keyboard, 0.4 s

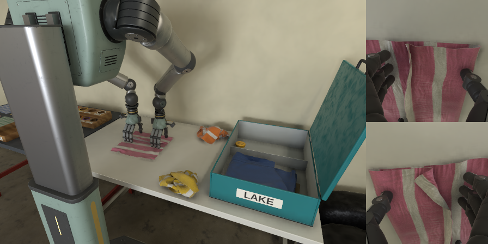R -136 630 1154, -1 100 -3, -40 -3 -91, 109, tips 0 -66 143, 23 64 145, 0 60 146, -23 61 146. L -303 630 1223, -1 100 -3, 42 3 91, 110, tips 0 65 143, 23 -64 145, 0 -63 145, -23 -63 145. Base. Camera 648, 0 41 91, 100 1 0

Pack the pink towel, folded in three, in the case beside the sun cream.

R> a3 s5 x4 thumb 0 9 3 index 0 -9 2 middle 0 -1 0 ring 0 -2 0 L> a3 s6 x10 thumb 0 -13 4 index 0 9 3 middle 0 6 1 ring 0 4 1
